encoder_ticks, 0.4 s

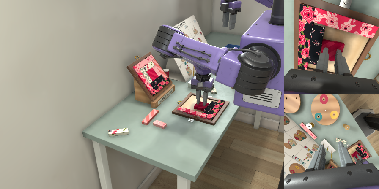R joints 127 99 81 127 -11 -156 38, 331 -411 313, 0 0 -100, -86 51 0, 35. L joints 101 -6 59 99 -65 -67 32, 334 -93 38, 0 -1 -100, 100 6 0, 20. Torso joints 770. Base. Camera -67 985 737, 49 -72 -50, -84 -53 -6
3492,3179,2974,3488,1923,278,2479,35,3197,1982,2721,3178,1307,1291,2410,20,770,0,0,2048

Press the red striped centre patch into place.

3492,3179,2974,3488,1923,277,2479,35,3180,1981,2722,3167,1304,1281,2409,20,770,0,0,2048
